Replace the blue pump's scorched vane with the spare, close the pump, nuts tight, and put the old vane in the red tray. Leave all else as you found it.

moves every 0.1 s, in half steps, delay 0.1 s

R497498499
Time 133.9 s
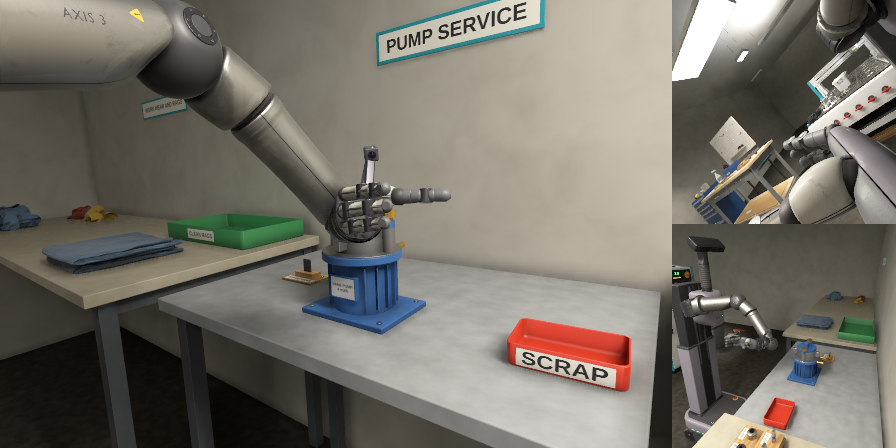C509 R517509344571486431430490430081t513490603i518589604m503590605r489590602e460470356

R497492499
R497480499e500482500
R498462501e500464500
R498444501e500446500
R497432499e498436501
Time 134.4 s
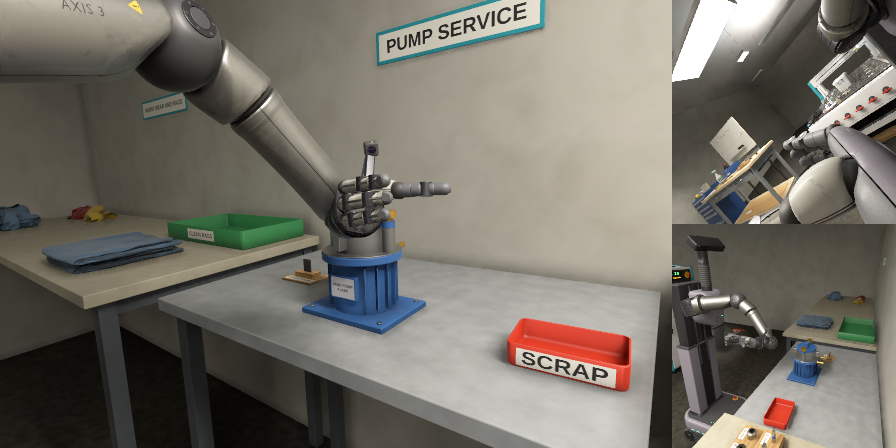C509 R517506344571487431430490430081t513490603i518589604m503590605r489590602e460468356

R497432499e498434501
R497436499e498438501
R497448499e502448499
R497464499e504464501
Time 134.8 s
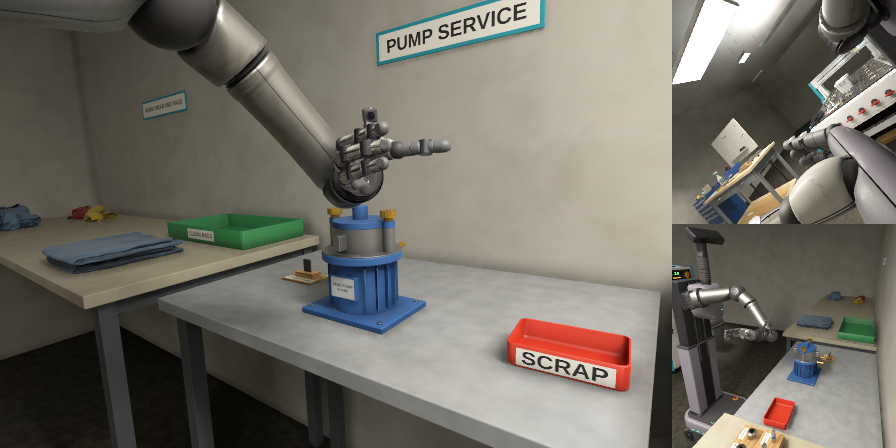C509 R517495343571487431430490430081t513490603i518589604m503590605r489590602e460457356

hold
hold
hold
hold
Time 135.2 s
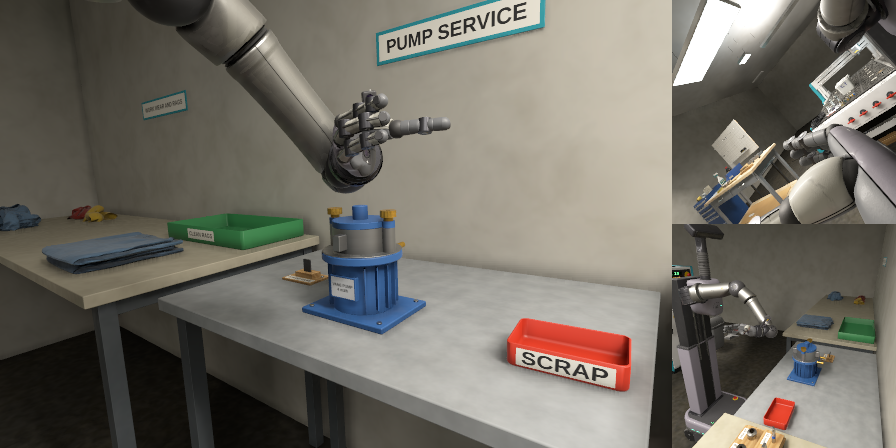C509 R517491343571487431430490430081t513490603i518589604m503590605r489590602e460453356

hold
R497498499501500497500
R497500497503500497500
R496504493508502493500
R492506490511504488500
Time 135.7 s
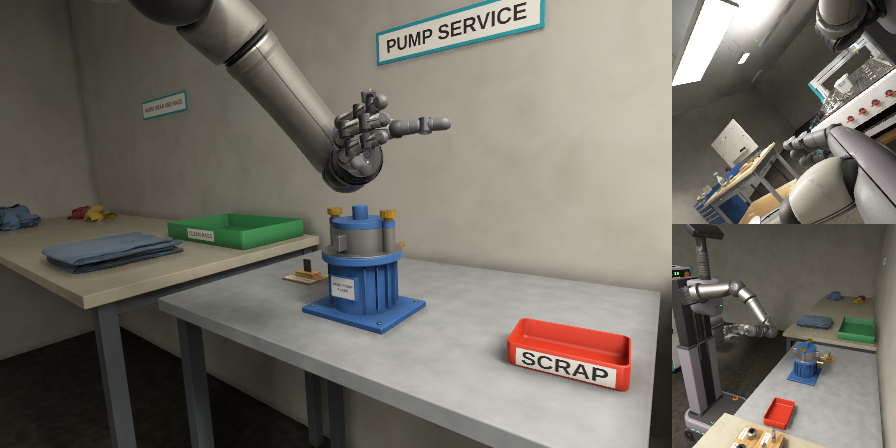C509 R517491343571486431430492430081t513490603i518589604m503590605r489590602e460453356

R489510487516506484500
R488514483520508479500e512488492
R485516480525510475500e515480489
R480520477528514470500e517478486
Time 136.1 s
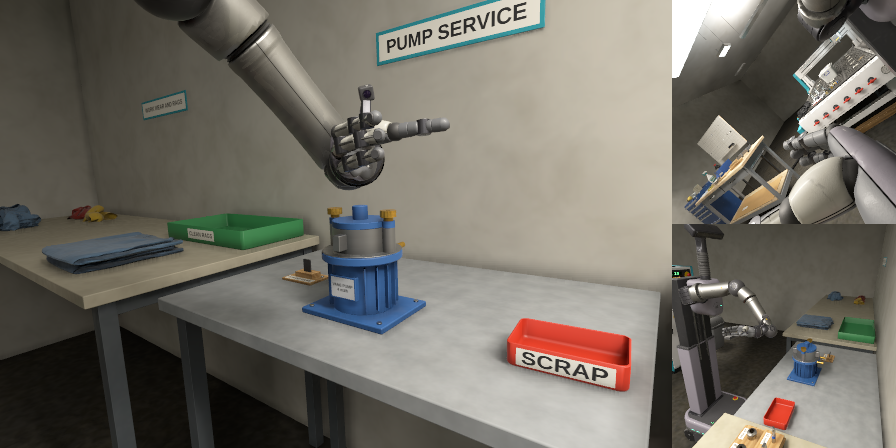C509 R515493341568487428427502431081t513490603i518589604m503590605r489590602e461452355

R474524477531520465500e517480486
R470528478533524460500e518480486
R464530480534530455500e520478483
R457532485534536451500e521474480
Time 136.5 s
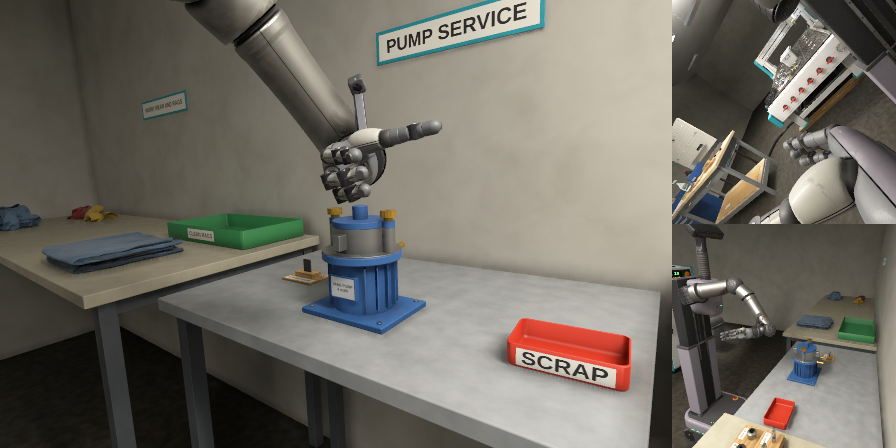C509 R511498337556488418424532443081t513490603i518589604m503590605r489590602e464448353

R448534490535544446500e522472478
R442536498534552444500e522470476
R435536509531560441500e523470474
R430532519527568441500e522468472
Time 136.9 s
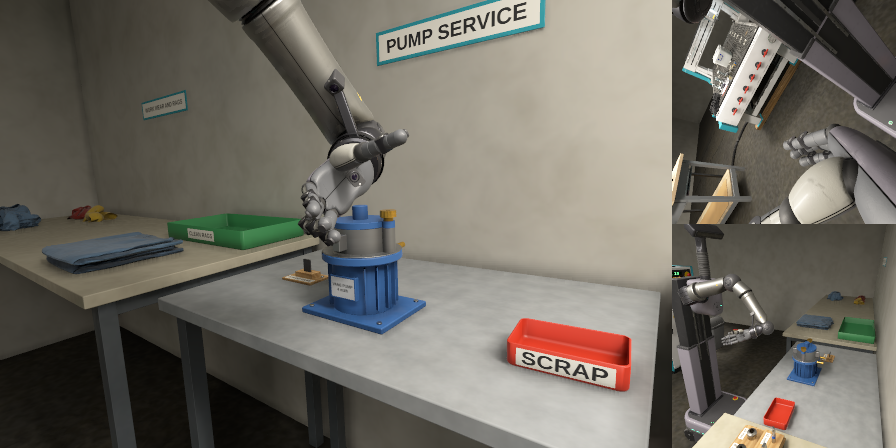C509 R502504335531492405428563472081t513490603i518589604m503590605r489590602e467444350

R424528531523578442500e523464467
R420524545519586443500e521464468
R418518563514596447500e524464463
R419512579510606453500e523464461
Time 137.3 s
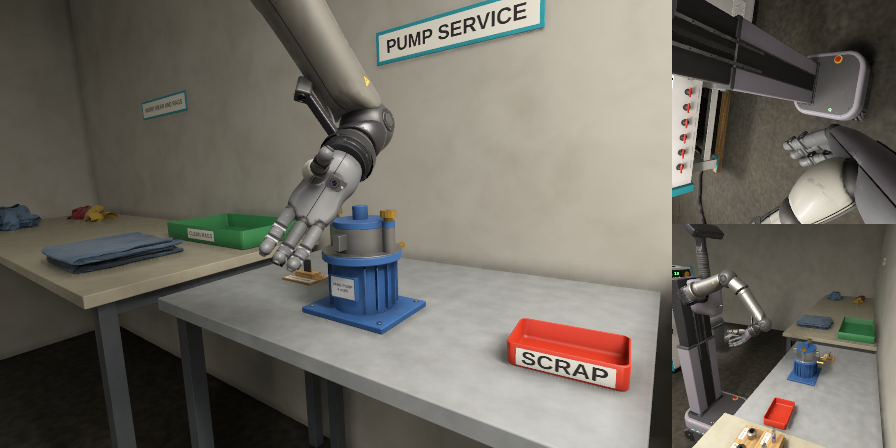C509 R488509340486503401449585510081t513490603i518589604m503590605r489590602e471438345

R421504600506620460500e523462455
R431496622504636467500e524458450
R448484648503654476500e522454444
R476468670500672487500e521452436
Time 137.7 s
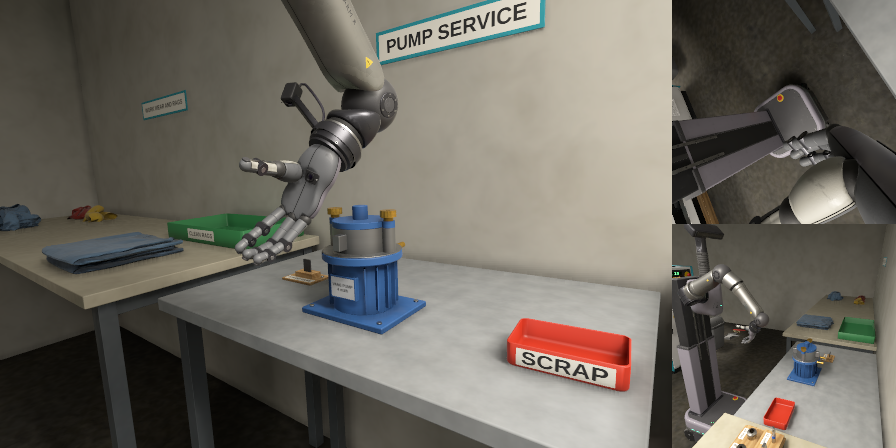C509 R474511358428516433487592536081t513490603i518589604m503590605r489590602e474432338

R513448681494688502500e519452431
R555430674489700523500e515452425
R595416650483704544500e513454424
R626414614479702566500e510458423
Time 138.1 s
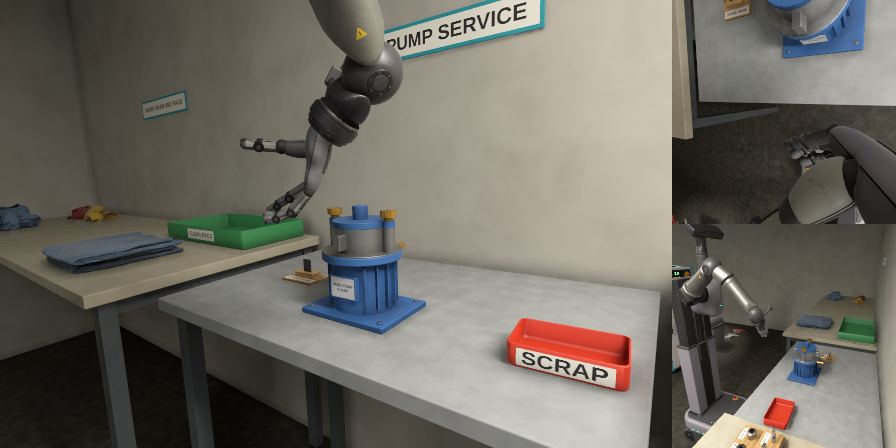C509 R475502391405514529521594526081t513490603i518589604m503590605r489590602e478425328

R645422568479698585500e510462423
R649440523481690601500e508468422
R640462484482682613500e509474424
R617484453486672623500e511484425
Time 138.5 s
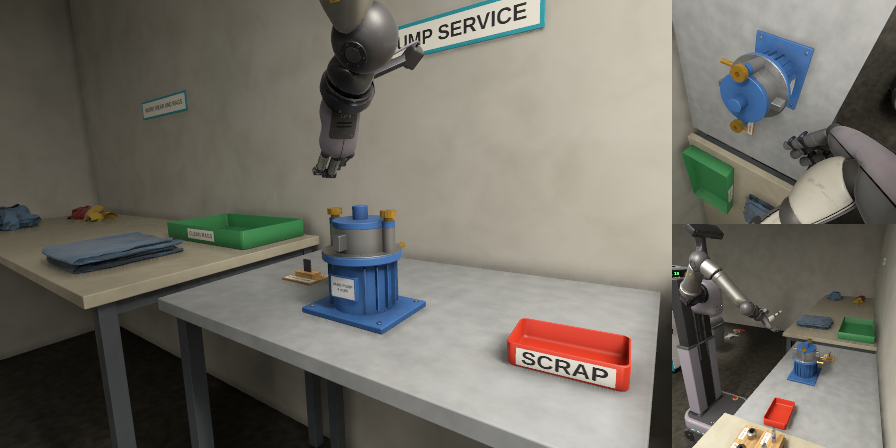C509 R501489405485494599487599504081t513490603i518589604m503590605r489590602e479418315

R588502433489660626500e512492429
R555516425491648625500e515500432
R525524422491636621500e519508437
R498524425492626616500e522516438
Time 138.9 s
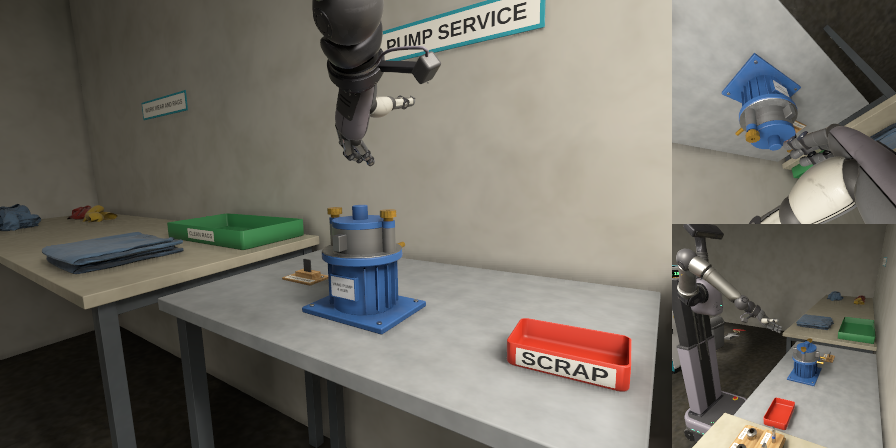C509 R519491394565523572438571534081t513490603i518589604m503590605r489590602e482416303

R476524428491614614500
R463522432493602612500e530536438
R462518437494590605500e533548434
R467512445497576594500e534556436
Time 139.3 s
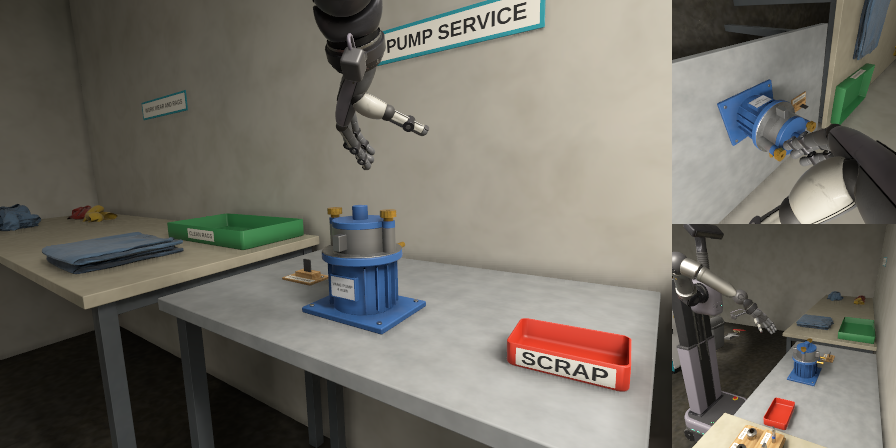C509 R517496382569566528438536570081t513490603i518589604m503590605r489590602e486420293

R474506454497562581500e531558441
R481502460500552570500e527556447
R485498467498542559500e520550453
R486498471500536551500e516546459
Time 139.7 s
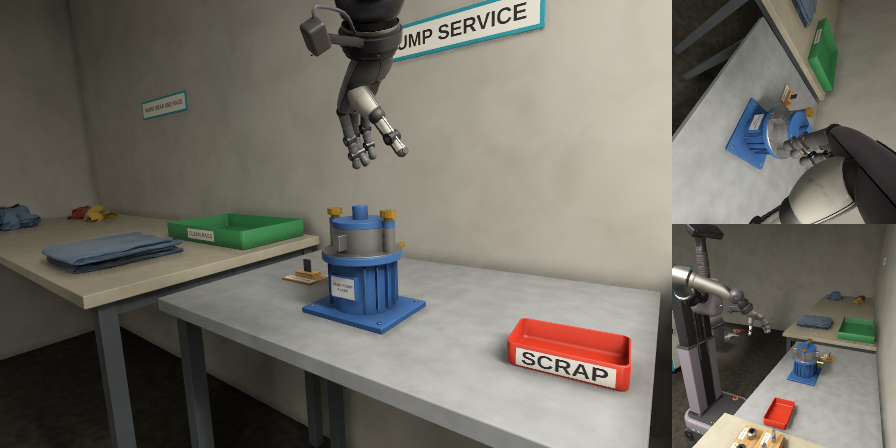C509 R511498372531595504461509592081t513490603i518589604m503590605r489590602e491429283

R489496474500528544500e512540467
R491494478499524536500e508532472
R492494484499518528500
R492496490500512519500
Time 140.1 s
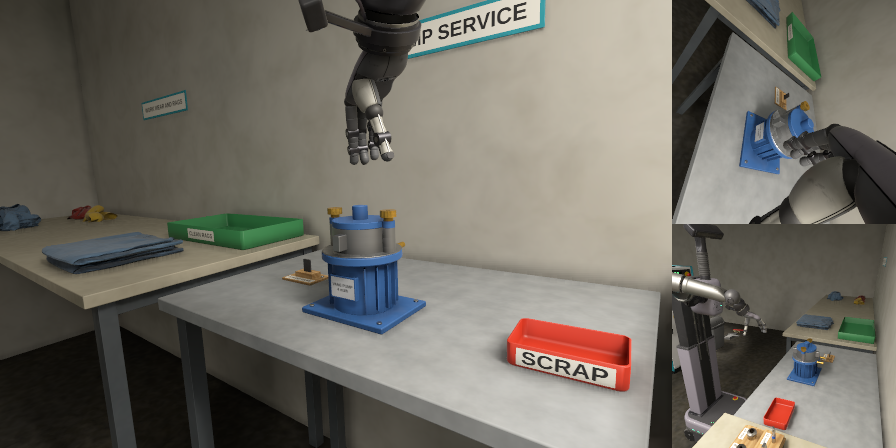C509 R509498367506600500476501597081t513490603i518589604m503590605r489590602e493435277

hold
hold
hold
hold
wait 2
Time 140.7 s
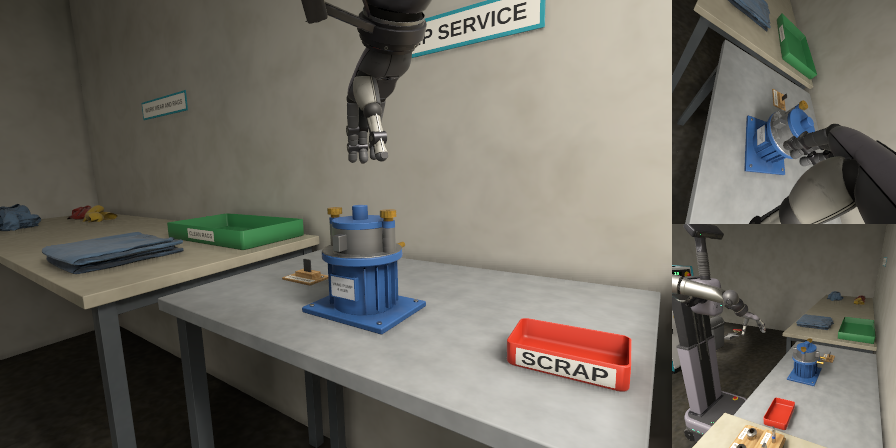C509 R508498366500600500480500598081t513490603i518589604m503590605r489590602e493437275

R496498501
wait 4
B506503500
B516508500
R499500504 B528515500
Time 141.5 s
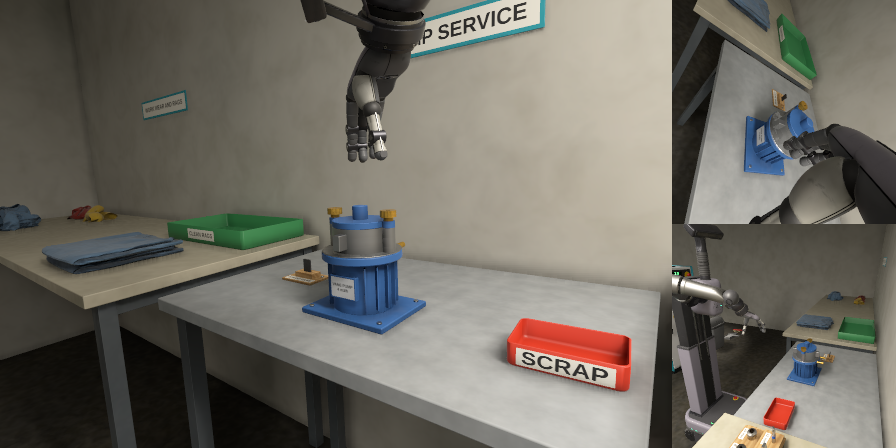C509 R508497367500600501480499598081t513490603i518589604m503590605r489590602e494437276

R501502510498500501500 B538520499
R501502510 B546524499
B551527499
B555529500
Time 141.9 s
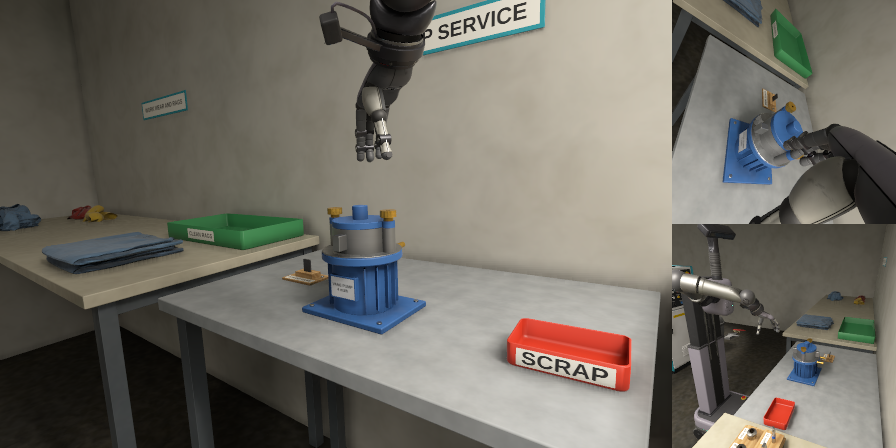C509 R512497383500600500480500598081t513490603i518589604m503590605r489590602e497437293

B557530499
B556529499
B552527499
B546524500
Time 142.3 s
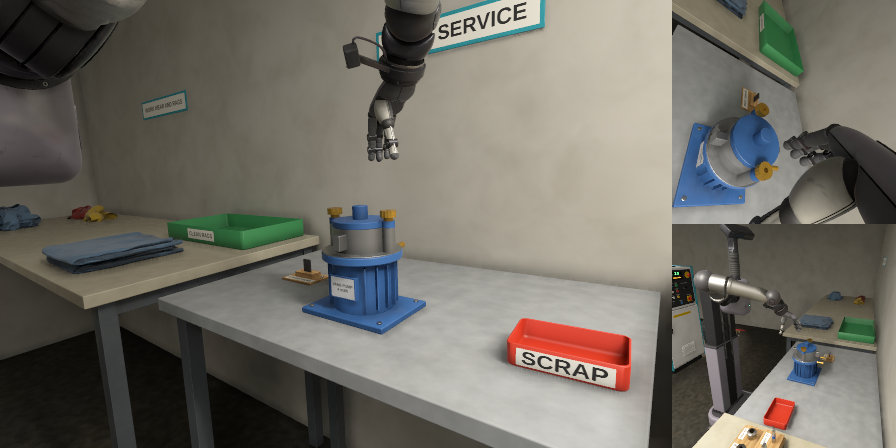C509 R519498413500600500480500598081t513490603i518589604m503590605r489590602e503437319

B538520500
B528515500
B517509500
hold
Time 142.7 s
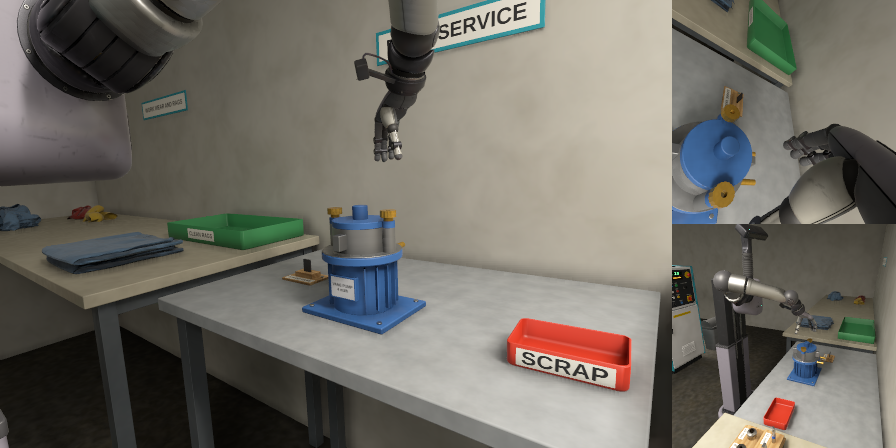C509 R523498429500600500480500598081t513490603i518589604m503590605r489590602e507437337

hold
hold
hold
hold
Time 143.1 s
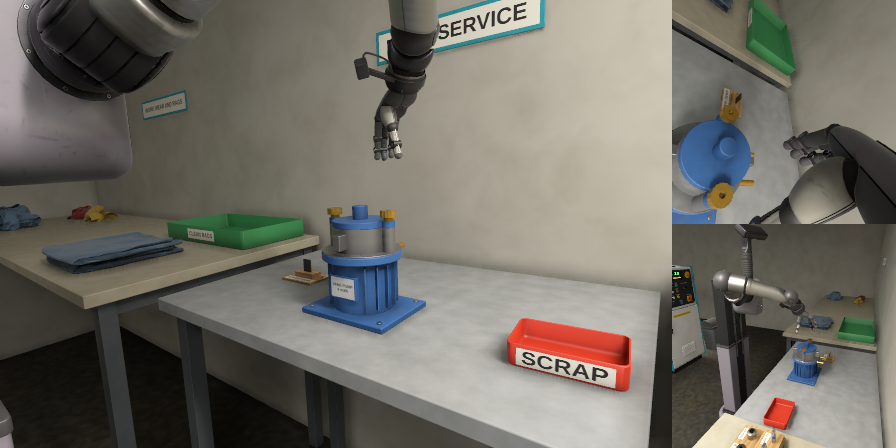C509 R523497429500600500480500598081t513490603i518589604m503590605r489590602e507437339

hold
hold
hold
hold
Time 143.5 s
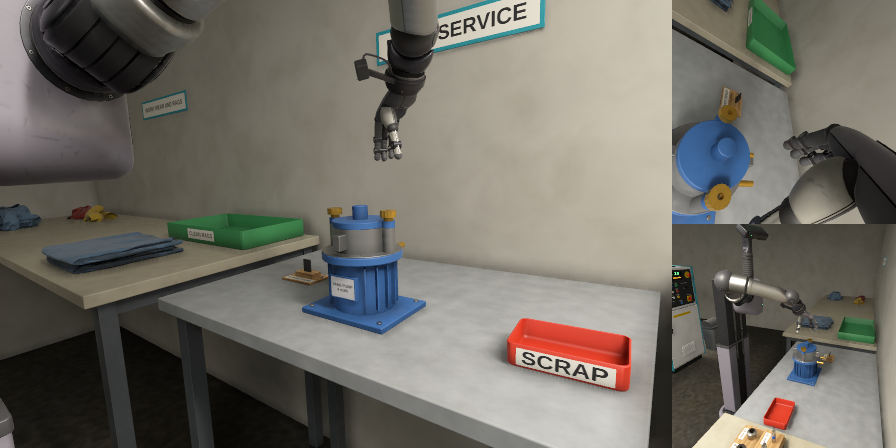C509 R523498430500600500480500598081t513490603i518589604m503590605r489590602e508437339

Rr500498500
Ri501500500m501500500r500479500
Ri502500500r501454487
Rm502500500r502450465
Rr502467455
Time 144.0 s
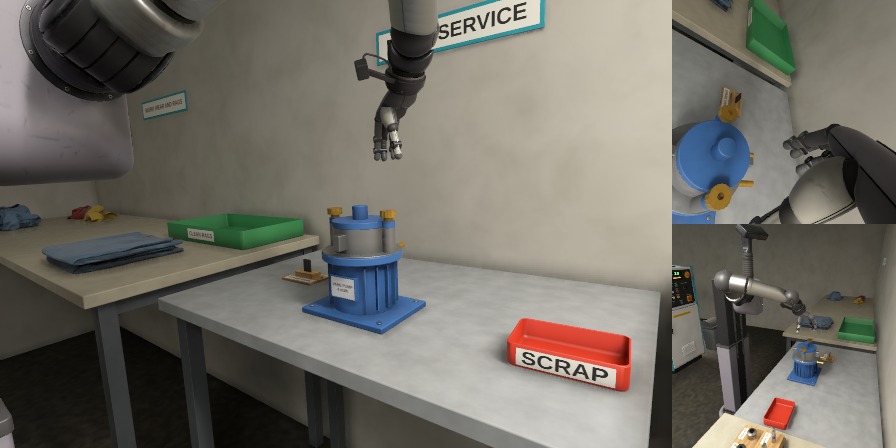C509 R523498430500600500480500598081t513490603i519589604m504590605r490566601e508437339

Rr501490469
Rr501499486
Rr500500495
R498502501t500505501i500492501m500495500
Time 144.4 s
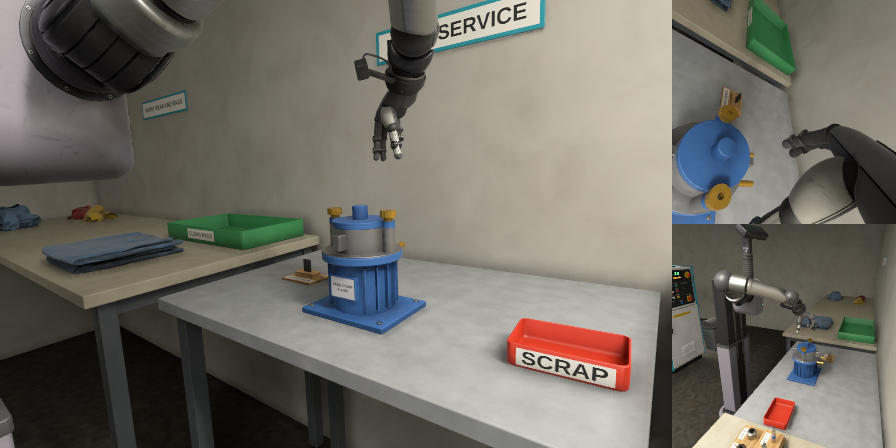C509 R523498430500600500480500598081t513489603i520589604m505590605r491534558e508437339

R496516499t500512501i500485501m500488500
R493536498i500486501m500488500
R492562496t500512500i500489500m500488500
R493578498t500512500i500489500m500488500
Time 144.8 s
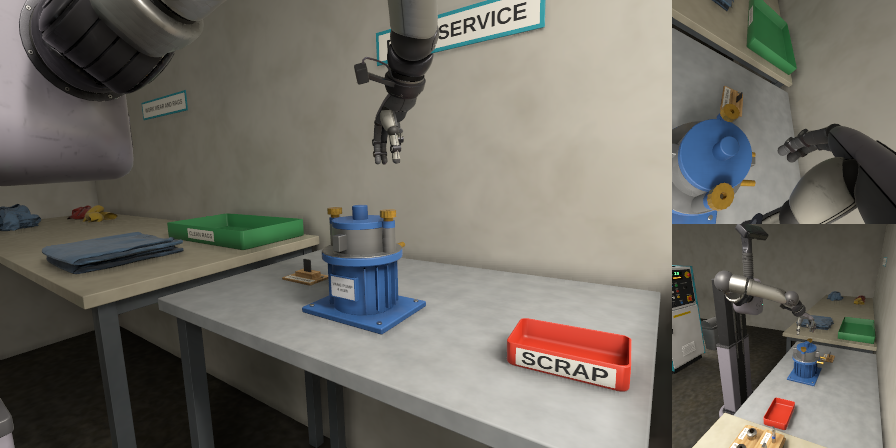C509 R522500430500600500480500598066t513499605i520576606m505580605r491534555e508438339

R496586499t500512500i500497500m500489500
R496582499t500506500i500496500m500495500
R497568499t500504500i500498500m500496500
R497552499t500510499i500492499m500495499r500500499
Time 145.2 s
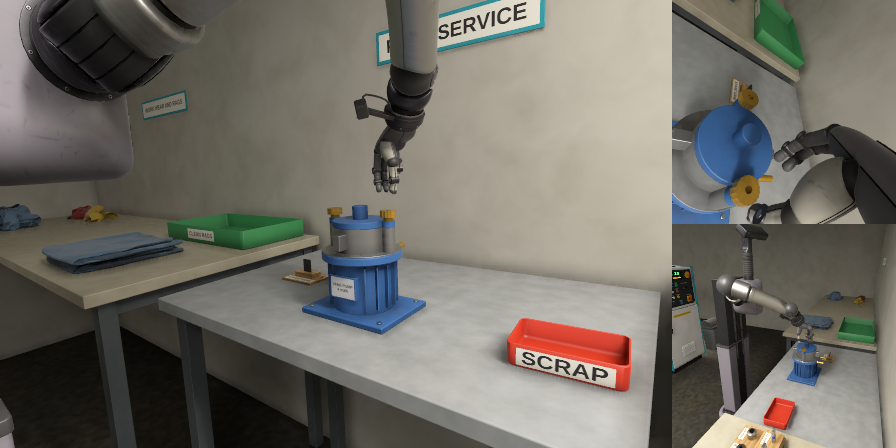C509 R522512430500600500480500598045t513511604i520568606m505568605r491534555e510442342

R498542501t500502500i500498500m500498500r500499500
R498534501t501512498i500494499m500494499r500500499
R496522501t500496500i500502500m500501500r500500501
hold
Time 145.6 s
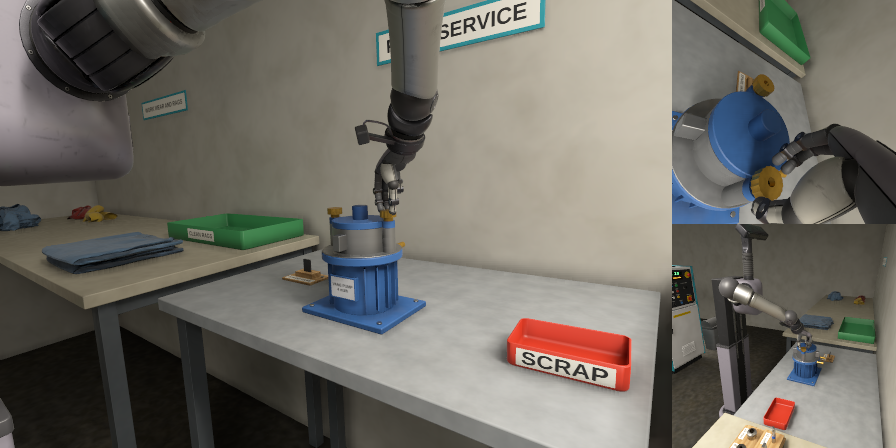C509 R522521429500600500480500598034t513517604i520563605m505564605r491534555e511444344

Rt499493501
hold
Rt500499500
Rt500502500
R498498501500498500500t500506500i500495500m500496500
hold
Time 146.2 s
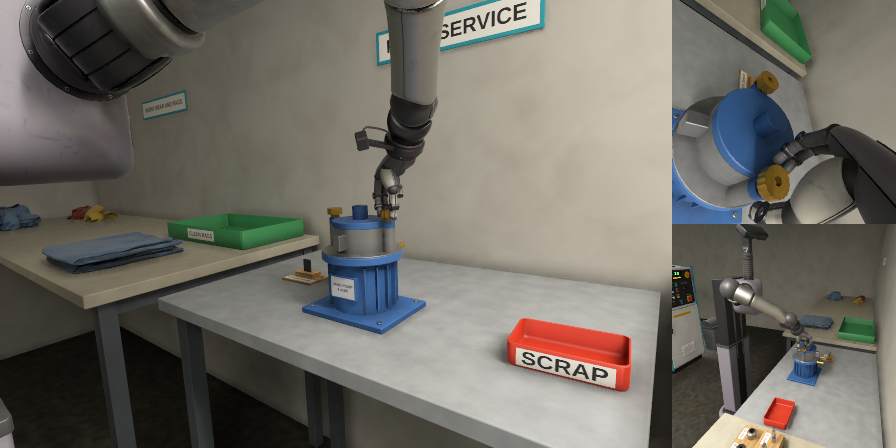C509 R522523430500600500480500598039t512513604i520564605m505565605r491534556e511445344

R498498501500496500500t500505500m500496500
Rt500504500i500496500m500496500
R500498500500496500500t500504500i500496500m500496500
Rt500499500i500496500m500496500
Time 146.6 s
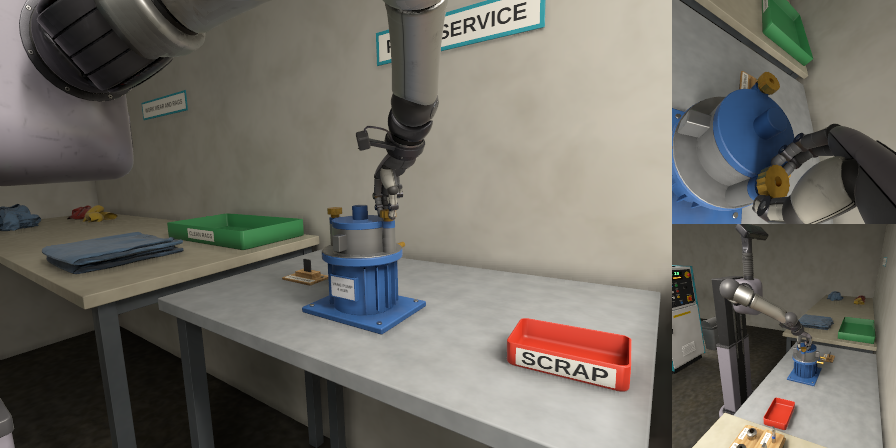C509 R522523429500600500479500598028t513519605i520559605m505560605r491534556e512445344

R498498501500496500500t500501500i501500500m500501500
Rt501513497i499495499m500495499r500500498
R498500501500494500500t502525492i499489497m499490496
R498500501500492500500t503531487i498485495m499486494r500500497
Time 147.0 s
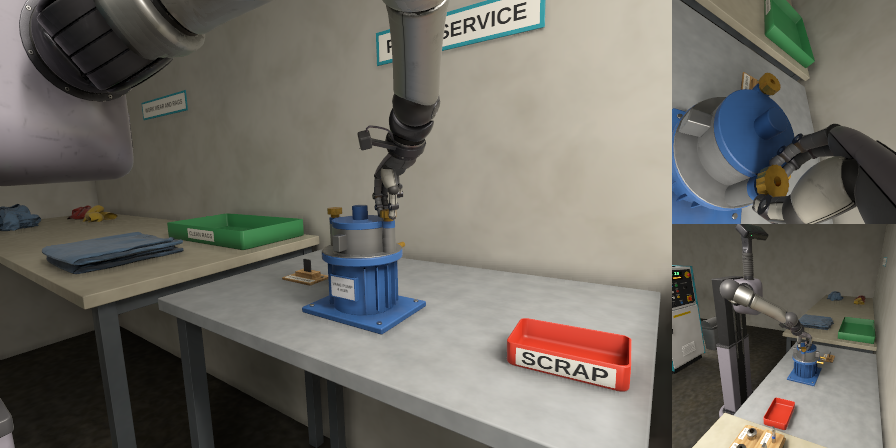C509 R522523430500600500477500597027t513519605i520558605m505559605r491534556e512446344

R498498501499476498500t502529488
R499498503499452498500t502529488i498484495m500486495r500500498
R499498503500416500500r500500498
R498498501500384500500r500500498
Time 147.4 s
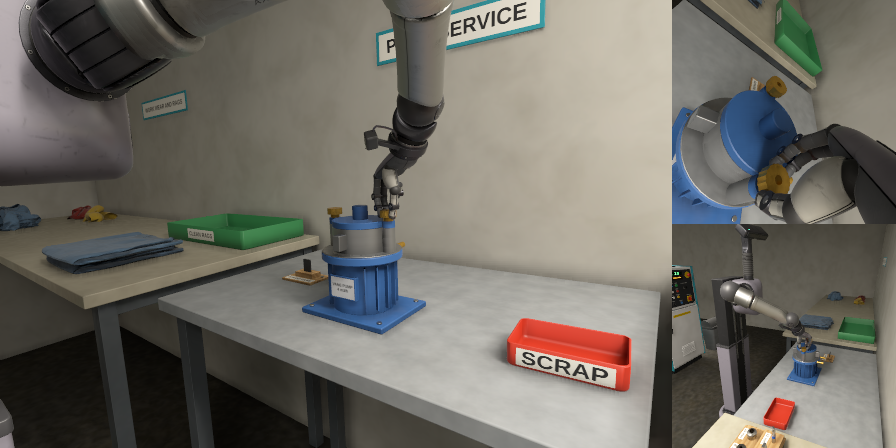C509 R522523429500600500465500594022t514523604i520557605m504557604r491534553e512448345

R496498501501360502500r500500498
R496498501503348501500
R496498501501344502500m500486494r500501498
R496498501501344502500
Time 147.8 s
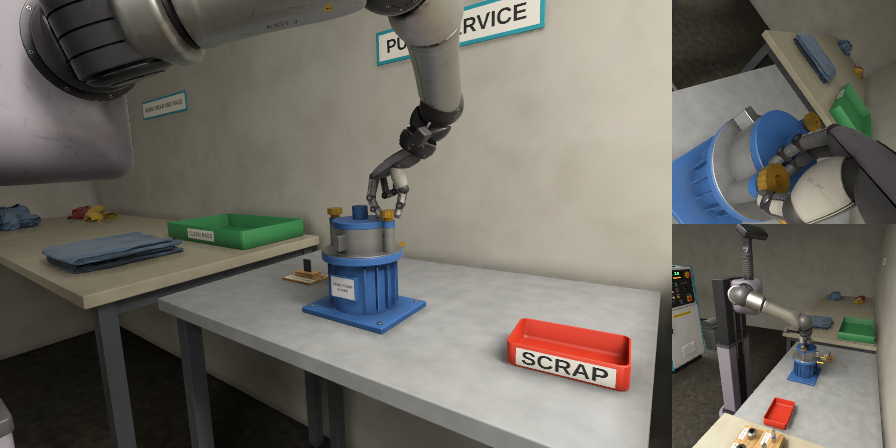C509 R522523429501600499412501548022t513523604i521557605m505557605r491534550e515453359

R496498501501344502500
R496496499500344500500r500501498
R496496499498344501500
R497496499497344499500
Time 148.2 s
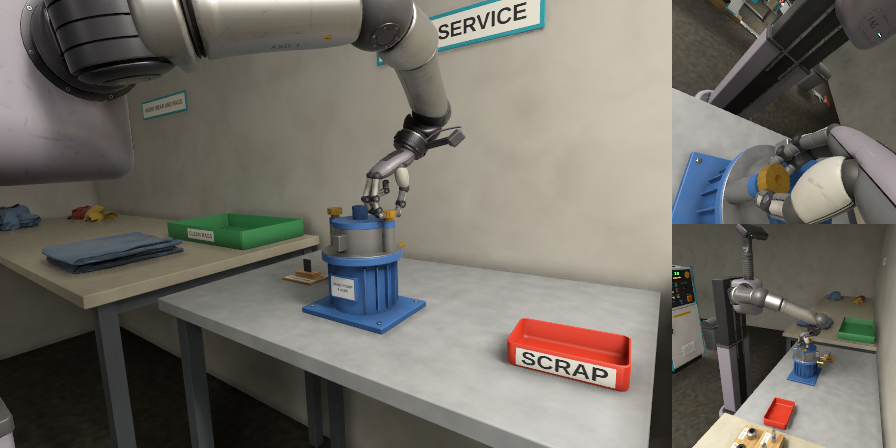C509 R522523429500600501404501472022t513523604i521556605m505557605r491535549e511456379

R497496499497346499500
R497496499499344498500
R499496498499344498500
R499496498499344498500
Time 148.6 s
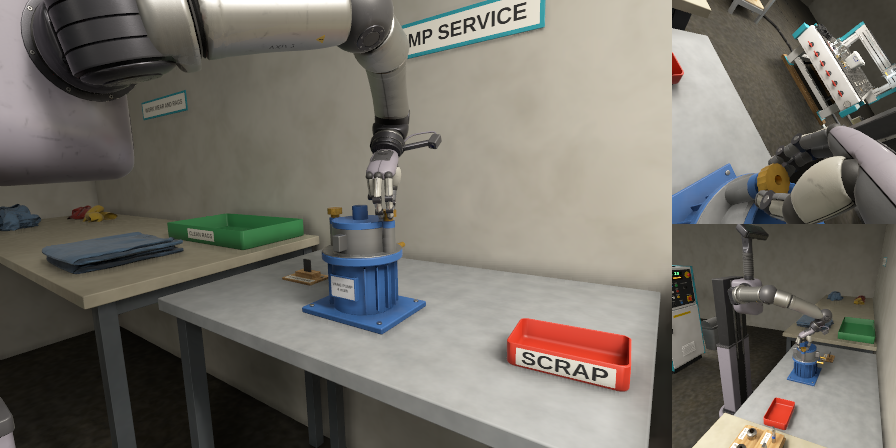C509 R522523430500600501472501404022t513523604i521556605m505557605r491536547e508453387

R499496498497346499500
R501498497498346501500
R501498497498346501500
R501498497498344501500
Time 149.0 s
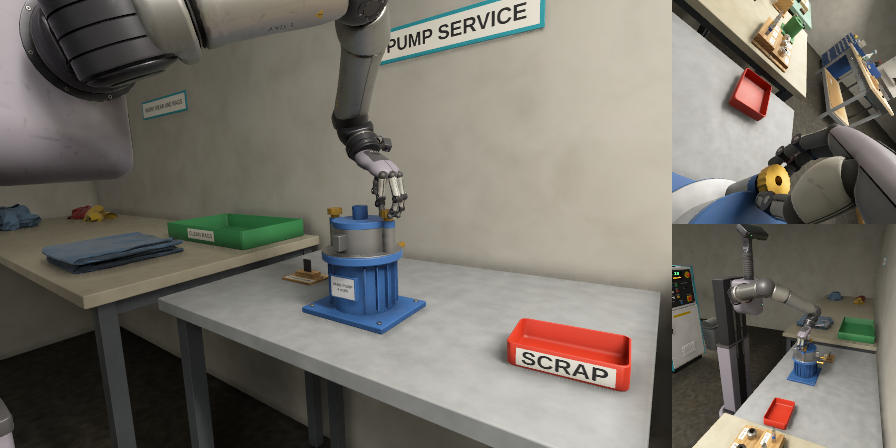C509 R522523430500600500557500418022t512522604i521556605m505557605r491536547e508445383

R501498497500344500500
R501498497500346500500
R499498498501346502500
R499498498500346500500
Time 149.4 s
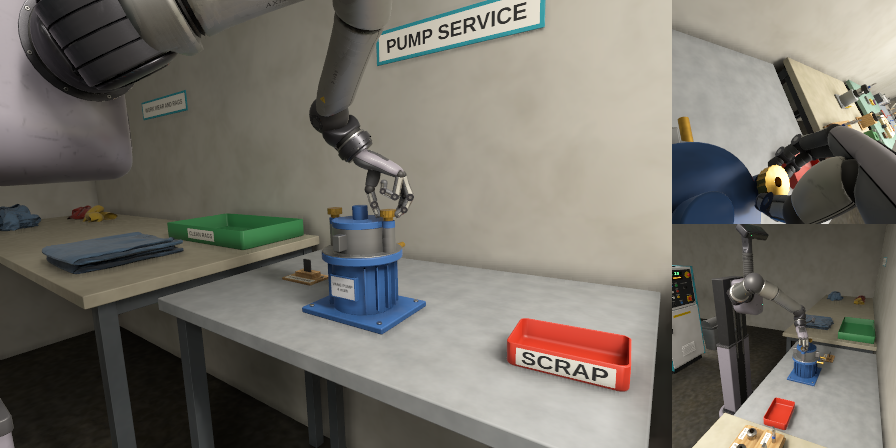C509 R522523430500600500598500482022t512521604i521555605m505556604r491536547e510440367

R499498498500358500500e501520375
R499498498502380499500
R500498500502416499500
R500498500502452499500
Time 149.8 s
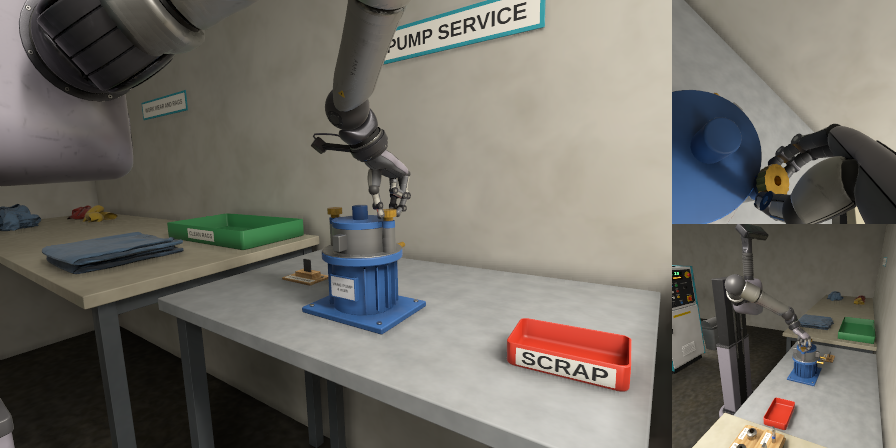C509 R522523429500600499573500568022t513522604i521555605m505556604r491536547e511441348

Ri496484494m500488495r500501500
hold
hold
hold
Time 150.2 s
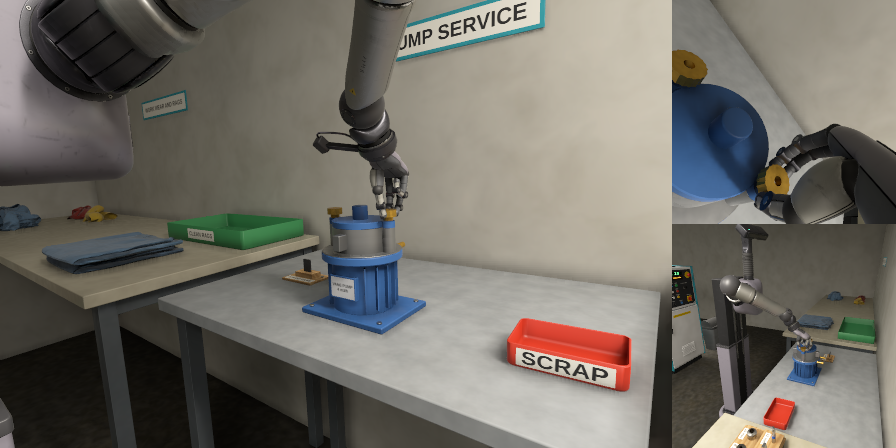C509 R522523430501600500557500582022t513522604i520556605m505556605r491536547e511442344

R502498499500504500500t502522493i499489497m500491497
R502498499500510500500t500507498i500497499m500497499
R502498499500528500500t500499500i500501500m500501500
R500500500500552500500t500498500i499502500m500502500
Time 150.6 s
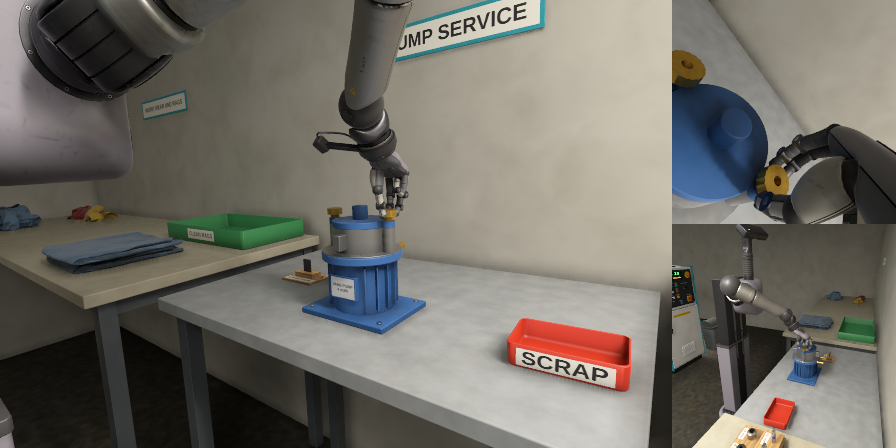C509 R522523429500600500559500581024t513521604i520557605m505557605r491537547e511442345

R500500500500586500500t500497500i499503500m500503500
R498500501500614500500t500496500i499504500m500505500
R499498503502634499500t500495500i500506500r500499504e500490609
R497496503501642497500t500497500i501504500m500503500
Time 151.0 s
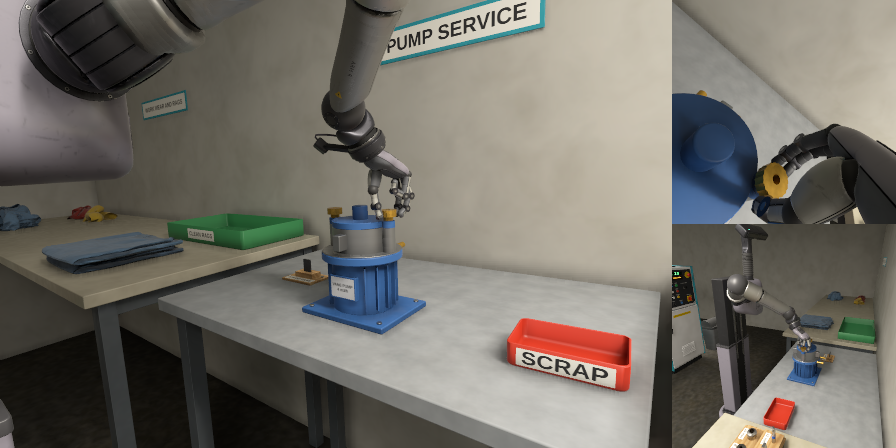C509 R522523429499600500586501551030t513518604i519560605m505560605r491537547e511441352

R496496501499644498500m500502500r500499504
R496498499499644498500r500499504
R496498499499644498500r500499504
R496498499499644498500r500499503
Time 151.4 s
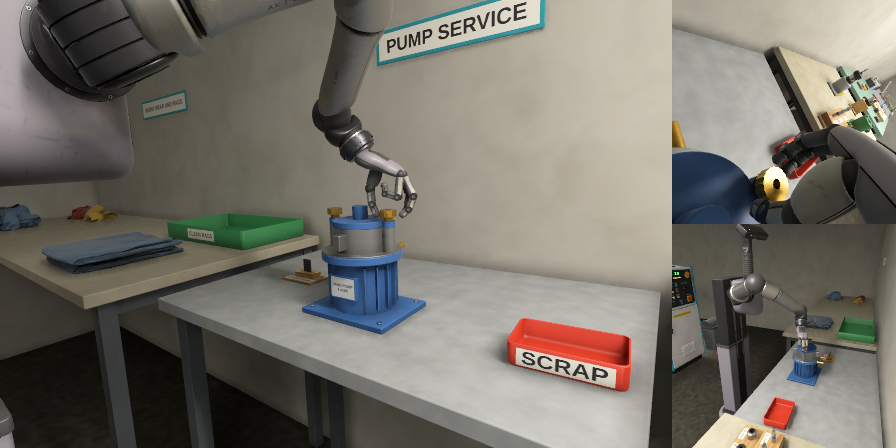C509 R522523429499600501593501463037t513515604i520564605m505563605r491535553e510440371

R494498500499644498500r500499502
R494498502500644500500
R494498502500644500500
R496498501500644500500
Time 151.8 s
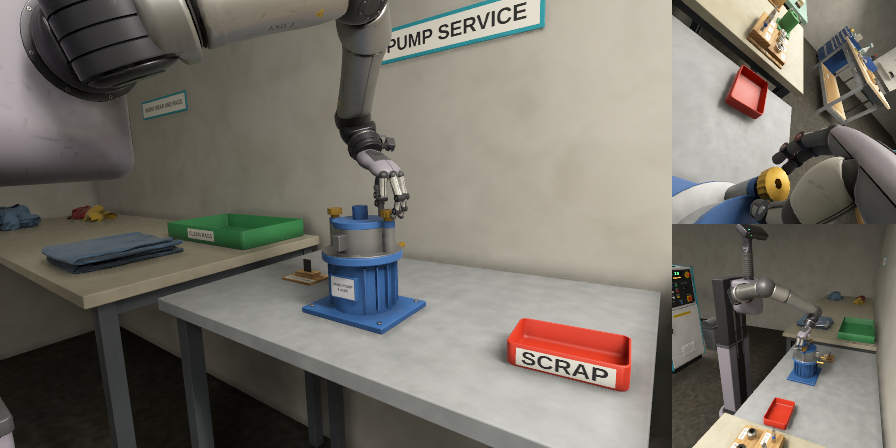C509 R522523429500600501544500410037t513515604i520564605m505563605r492534555e507446384

R496498499500644500500
R496498499500644500500
R496498499500644500500
R498498501500644500500
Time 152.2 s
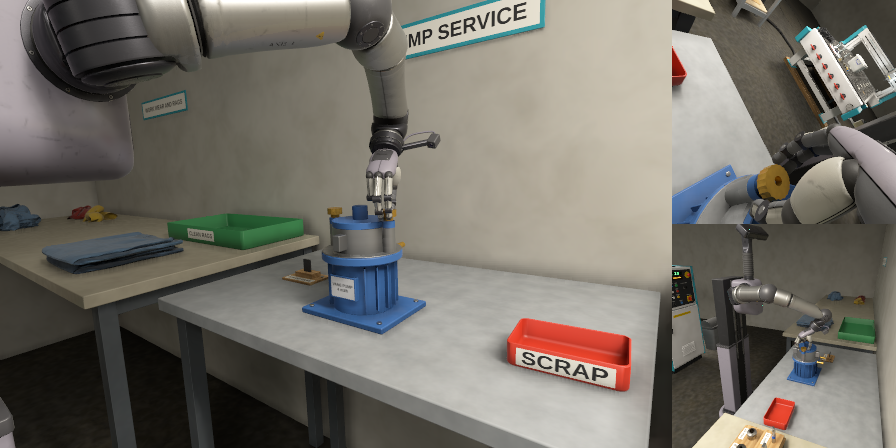C509 R522523429500600501454501411037t513515604i520564605m505563605r492534555e508452387

R498496501500644500500
R498498501500646500500
R497496499500646500500
R497496499500646500500
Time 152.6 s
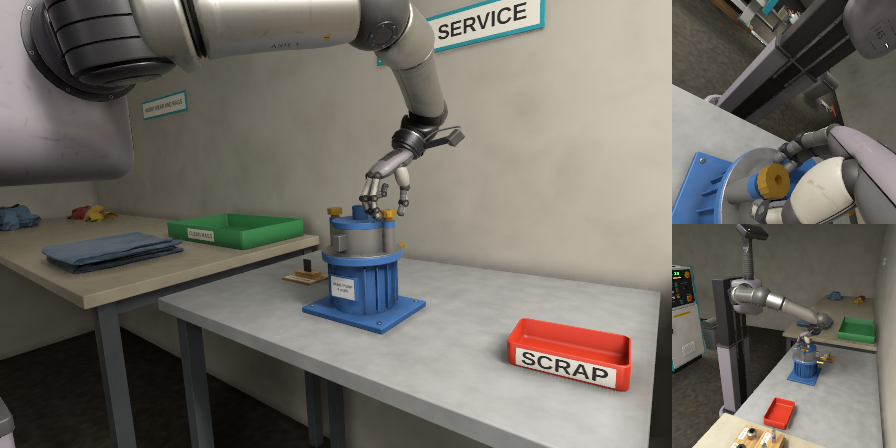C509 R522523430501600501407501464037t513515604i520564605m505563605r492534555e511455379

R496496499501644502500
R496498499501644502500e506492370
R496498499501644502500
R496498501501642502500
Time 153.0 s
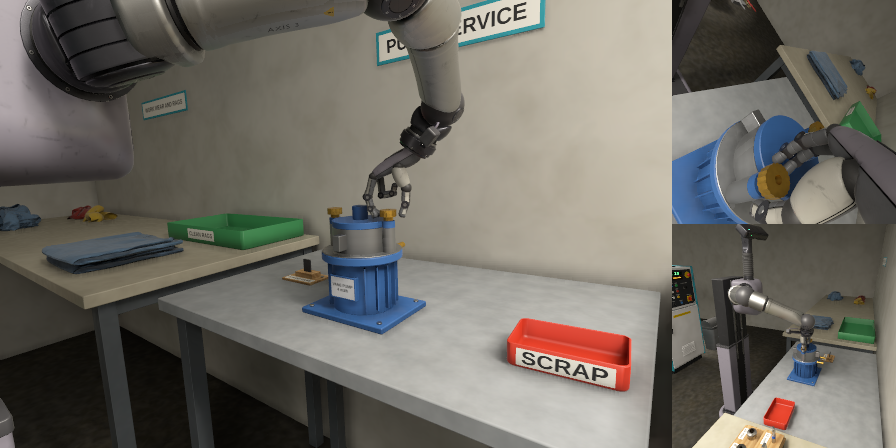C509 R522523429501600500411501545037t513515604i520564605m505563605r492534555e514453359

R496496501503628501500
R497496503503604501500
R497496503503568501500
hold
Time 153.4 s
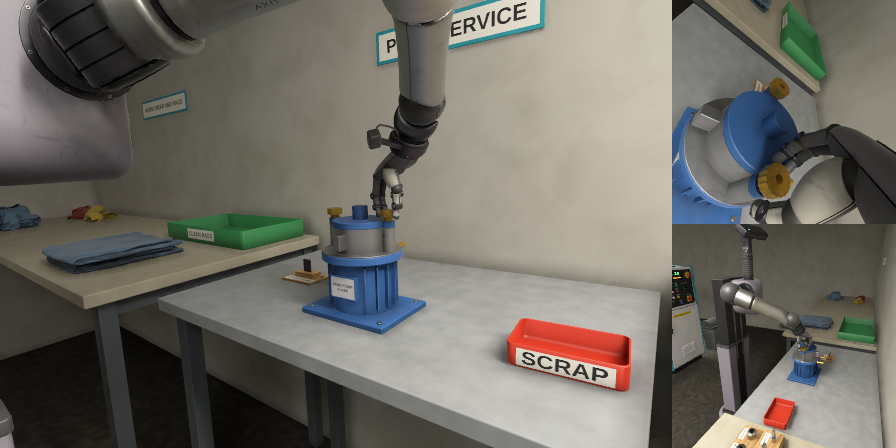C509 R522523429501600499470501595037t513515604i520564605m505563605r492534555e513449344

hold
hold
hold
hold
Rt500505500i500495500m500496500
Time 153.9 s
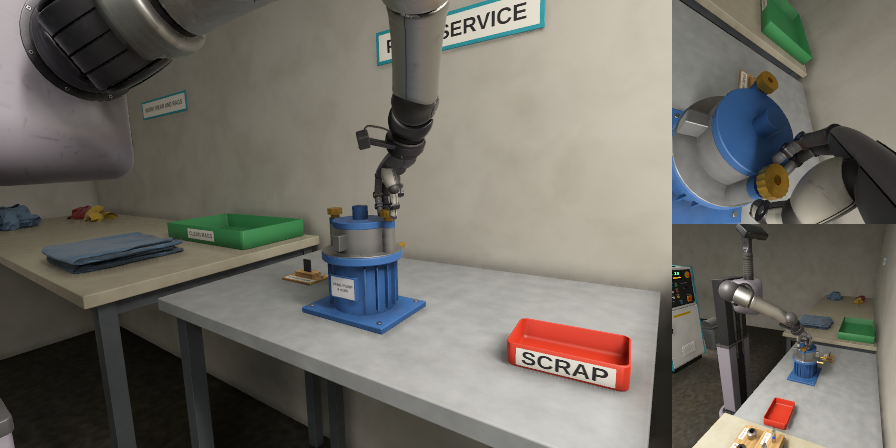C509 R522523429500600500480500598037t513515604i520564605m505563605r492534555e512447343

R496500501500498500500
Rt500505500i500494500m500496500
R498498501500496500500t500504500i500494500m500496500
Rt500504500i500494500m500496500
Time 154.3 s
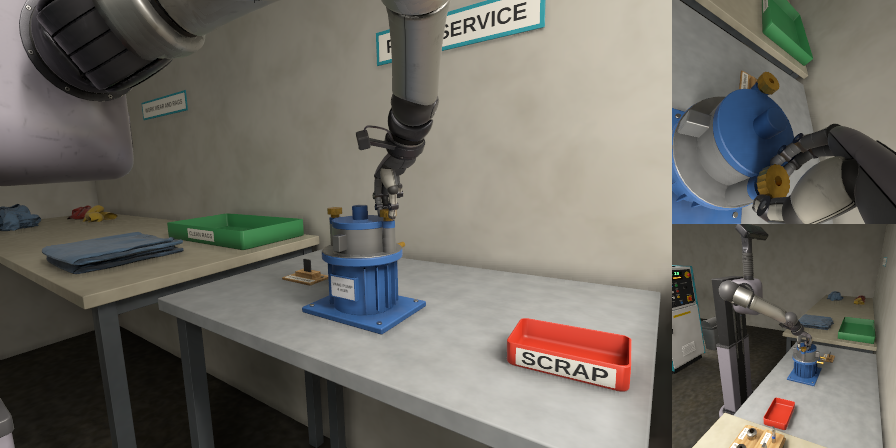C509 R522523429500600500479500598028t513519604i520558606m505559605r492534555e512447343

R498498501500496500500t500499500i500499500m500496500
R498498501500494500500t500501500i499497499m501500500
R497500499500488500500t500511498i499493498m500497499r500500499
R497500499500466500500t501520494i498489497m500493497r500500497
